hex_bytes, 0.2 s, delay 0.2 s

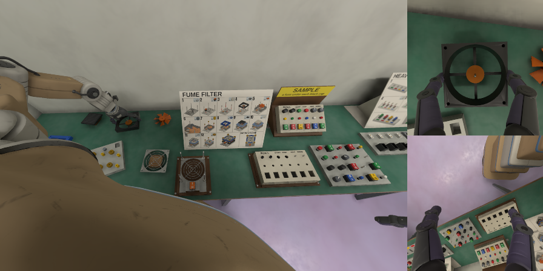R 442 332 -19, 0 100 0, -88 0 47, 126, tips 0 -74 146, 0 74 147. L -438 592 514, -7 94 34, 98 0 22, 113, tips 0 65 147, 0 -64 148. Base. Head 28 55. Camera 644, 0 82 57, 100 0 0

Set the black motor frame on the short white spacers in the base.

80080080080080080000080080080080080080064C9D96BD7F77EC840383800800800800800800800800800800800
